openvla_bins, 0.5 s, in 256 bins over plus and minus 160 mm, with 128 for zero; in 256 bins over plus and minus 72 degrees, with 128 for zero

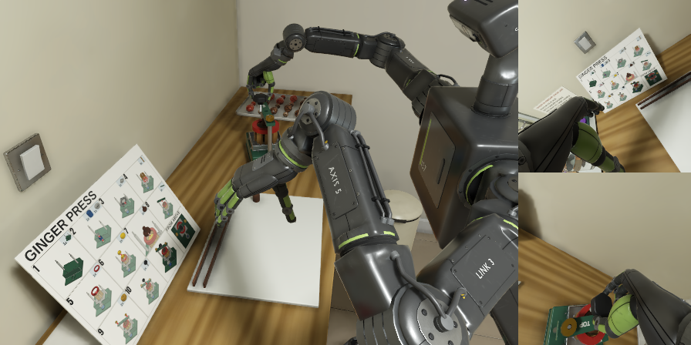R 4 -254 1293, 0 85 52, -92 -21 34, 24, tips 15 20 124, 15 73 125, 6 45 63, -10 42 56, -22 41 51. L -3 75 682, 1 84 54, 99 4 -10, 96, tips 15 12 123, 21 -106 124, 4 -106 125, -13 -107 122, -28 -104 102. Base. Camera 736, -1 -84 -54

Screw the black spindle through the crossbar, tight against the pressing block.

141 117 152 127 125 126 22 128 128 128 128 128 128 128 128 128 128 128 128 128 128 128 128 128 128 128 128 128 255 128 128 128 128 128 128 128 128 128 128 128 128 128 128 128 128 128 128
